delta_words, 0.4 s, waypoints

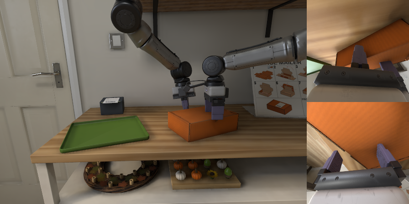R 223 203 614, 2 100 -4, 8 4 100, 93. L 143 223 738, 11 97 -23, 94 -18 -30, 0. Base. Camera 288, -1 25 97, 100 3 0

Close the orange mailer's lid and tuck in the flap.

R up 18 away 2 tipaway 0 open 1 L left 19 up 14 cw 1 tipright 1 open 1
